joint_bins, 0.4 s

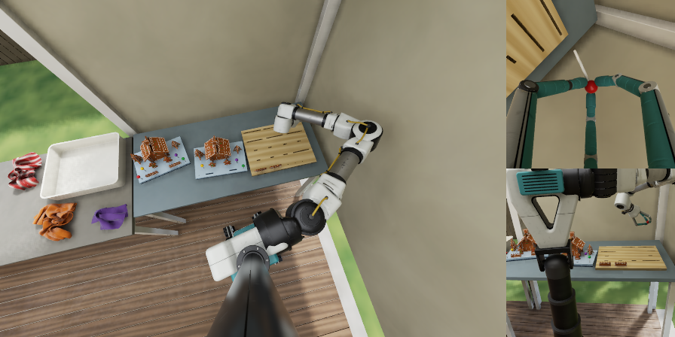R joints 96 69 -114 103 -145 84 -62, 559 -578 240, 37 -71 -60, 12 -60 79, 14, tips 0 -12 198, 12 7 199, -13 8 199. Torso joints 525. Base. Camera 26 -34 1186, 33 -14 -93, -40 -92 0

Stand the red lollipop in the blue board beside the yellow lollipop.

124 124 127 126 127 129 129 0 128 124 129 131 131 130 123 130 130 128 128 128 128
